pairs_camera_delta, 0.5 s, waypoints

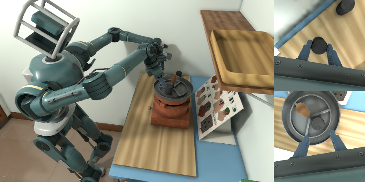R 130 -48 1005, 43 64 63, 24 60 -77, 56. L 181 -180 1468, 23 69 69, 50 53 -69, 40. Base. Camera 876, -2 -79 -61

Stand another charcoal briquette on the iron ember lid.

R: position x=-117 y=+31 z=-4 rotation rx=+0.0 ry=-0.1 rz=+0.2 grip=+34 | L: position x=+30 y=-6 z=-121 rotation rx=+0.0 ry=+4.3 rz=+3.7 grip=-10 | base forward=+0 left=+0 turn_left=+0.0
